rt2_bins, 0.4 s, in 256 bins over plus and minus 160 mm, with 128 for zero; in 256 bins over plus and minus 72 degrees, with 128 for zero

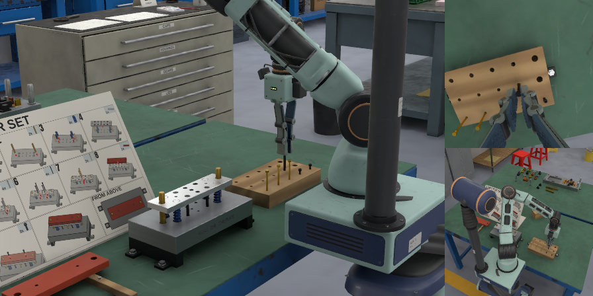R 346 -195 918, 0 0 -100, 0 -100 0, 9. Base. Camera -624 1220 1484, 60 -73 -32, -77 -63 -1

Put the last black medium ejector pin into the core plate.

0 128 128 131 128 128 128 254 128 128 128
